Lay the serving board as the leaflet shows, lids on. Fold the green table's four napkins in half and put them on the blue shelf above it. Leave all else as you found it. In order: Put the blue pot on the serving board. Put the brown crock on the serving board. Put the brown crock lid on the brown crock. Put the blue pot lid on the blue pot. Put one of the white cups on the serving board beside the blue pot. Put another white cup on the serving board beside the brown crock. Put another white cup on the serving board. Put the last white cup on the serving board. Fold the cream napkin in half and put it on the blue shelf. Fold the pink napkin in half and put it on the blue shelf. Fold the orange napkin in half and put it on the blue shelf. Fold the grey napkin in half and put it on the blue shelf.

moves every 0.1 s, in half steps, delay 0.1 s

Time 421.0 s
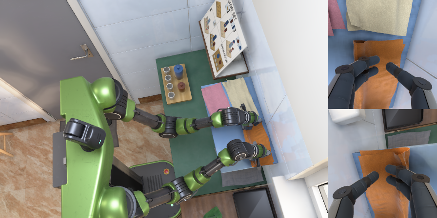C567 R575864328529596503405529491012t500485645i512514647m488514647e474854288 L571864370529595505594470517012t500515645i512487647m488486647e461855368

R474504496 L474506496
R474504496 L476504497
R477506495 L477506495
R479508495 L479508495
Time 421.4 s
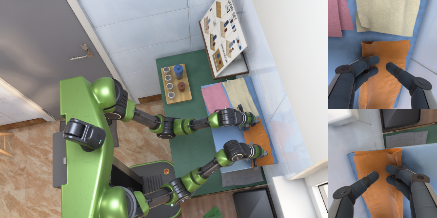C567 R572865328529596503405529491012t500485645i512514647m488514647e471856287 L567865369529595505594470517012t500515645i512487647m488486647e458857368

R480508496 L480508496
R482508496 L482510496
R484510497 L484510498
R486508497 L486510499
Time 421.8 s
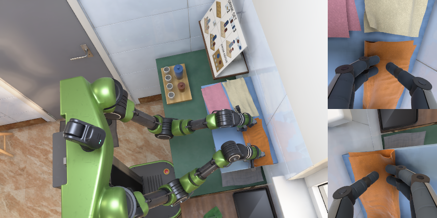C567 R569867327529596503405529491012t500485645i512514647m488514647e469858286 L564866369529595505594470517012t500515645i512487647m488486647e455859368

R488508497 L488508497
hold
hold
L496500499
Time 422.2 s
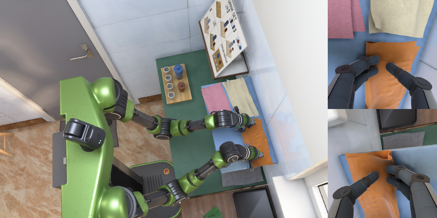C567 R568868327529596503405530491012t500485645i512514647m488514647e467859285 L563868369529595505594470517012t500515645i512487647m488486647e453860368

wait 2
R498500500 L498502500
R498504500 L498506500
R498506500 L498508500
R498508500 L498508500
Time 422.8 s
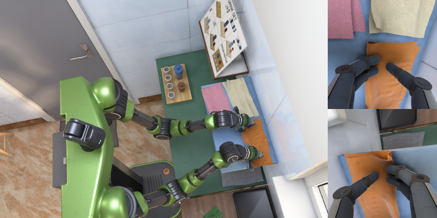C567 R568868327529596503405529491012t500485645i512514647m488514647e467859285 L563868369529595505594470517012t500515645i512487647m488486647e453860368

L498506500
R496504499 L496504499
L496504499i500499500
hold
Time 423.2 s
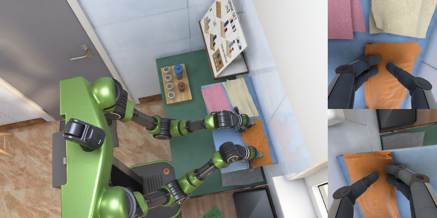C567 R567869327529596503405529491011t500485645i512513646m488513647e467859285 L563869369529595505594470517011t500515645i512487646m488486646e453860368

Rm500501500
R500502500i500502500
Rm500502500 Li500497501
hold
Ri500503501m500502501 Lm500498501
Rm500502501 Li500496501
hold
R498494500i500503501m500503501 L498494500i500495501m500497501
R496478499500500498500i500504501 L498480500502500498500
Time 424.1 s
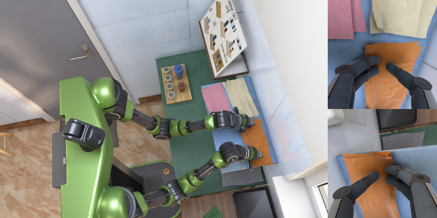C567 R567869327529596503405529491011t500485645i512513646m488513646e467859285 L563869368529595505594470517011t500515645i512487646m488487646e453860368

R488462497499500494500t500498500i500506502m500505501 L488464497503500495500t500502500i500493501m500494501
R473448492500500490500i500503501m500503501 L473448494502500490500i500496501m500497500
R450446485500500484500t500495500i500504500m500504500 L447446488503500484500t500505500i500496500m500496500
R422452474501500478500i500502499 L418452484505500479500i500499500
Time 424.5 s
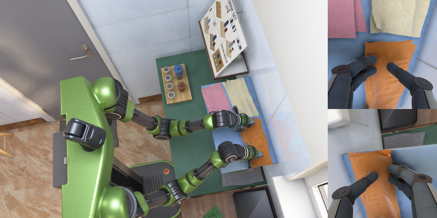C567 R566865327532595503406532491017t500483645i512518647m488517647e466859285 L561865368532595506593468517018t500517645i512481647m488482647e452860368

R401462466501500476500t500493500i500505499m500505499 L394464479505500477500t500507500i500496500m500495500
R388474459503502478500t500495500m500504500 L380476476505500479500t500505500
R382484458502502482500t500494500i500506500m500506500 L375486474502500482500t500506500i500495500m500494500
R382494458i500504500 L375494474
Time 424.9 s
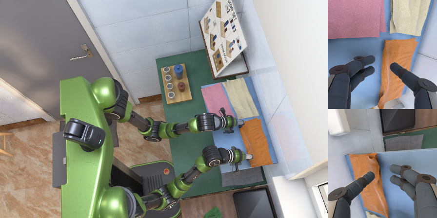C567 R552859322543590504410544492028t500477645i512522646m488522647e455865280 L546859365543590508589456516029t500524645i512478647m488478647e439866367

R382502458t500495500i500505500m500506500 L374502476t500505500i500495500m500495500
R382506458500502498500m500504500 L374506476
R382510458t500495500i500505500m500505500 L376510477t500505500i500494500m500495500
R382514459500502502500 L376514477
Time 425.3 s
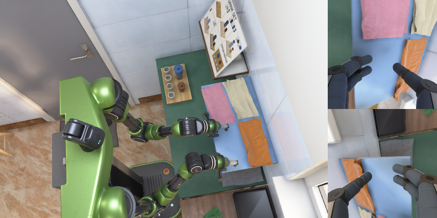C567 R534859315547588504412547492039t500471645i512527646m488528647e439870271 L527859361546588509587453516039t500529645i512473647m488473647e421870369

R391524464499502504500t500495500i500505500m500505500 L386524479501500504500t500505500i500495500m500495500
R407538467499502506500 L400536482501500506500t500503500
R426546475498502508500t500497500i500503500m500503500 L421546485498500508500t500503500i500497500m500496500
R447548482500500510500t500498500i500502500m500502500 L443548489498500508500
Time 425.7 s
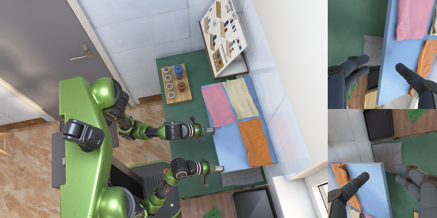C567 R518863310546589503411546493049t500466645i512532646m488532647e426871261 L510863358545589509588454516049t500533645i512468647m488468647e405871373

R464538488 L462538494498500508500
L480524496
R491510496500500502500
L496504499
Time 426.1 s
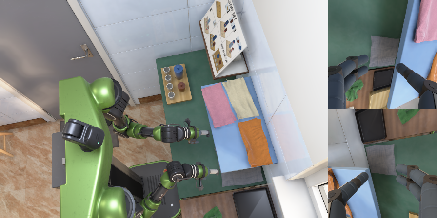C567 R513868308542591503410542493051t500465645i512533646m488534647e419870255 L505869357542591508589458516051t500535645i512466647m488466647e397870376

hold
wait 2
R498504502 L498502500
R498516500e500516500 L498516500e500516500
R498534500e500534500 L498534500e500534500
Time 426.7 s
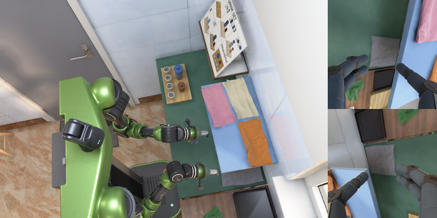C567 R512869308542591503410542493051t500465645i512533646m488534647e419870254 L504869357541591508589458516052t500535645i512466647m488466647e396870376

R498552500e498550498 L498554500e498550502
R498566500e495556495 L498566500e493556503
R498564500e497558497 L498564500e495558503
R498564500e497558497 L498562500e498558502
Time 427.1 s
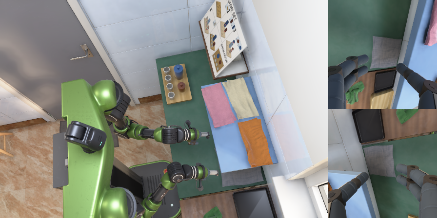C567 R513876308542591503410542493051t500465645i512533646m488534647e419876254 L504876357541591508589458516052t500535645i512466647m488466647e396876376

R498558500e500558500 L498556500e500558500
R498554500e502558500 L498554500e502558500
R498544500e507558506 L498544500e507560497
Re507544506 L498528500e509544498
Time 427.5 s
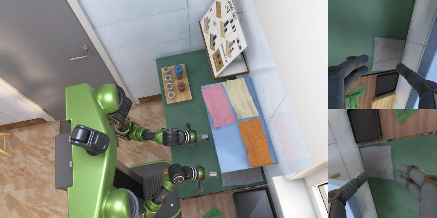C567 R512885308542591503410542493051t500465645i512533646m488534647e418885254 L504885357541591508589458516052t500535645i512466647m488466647e395884377

hold
hold
hold
hold
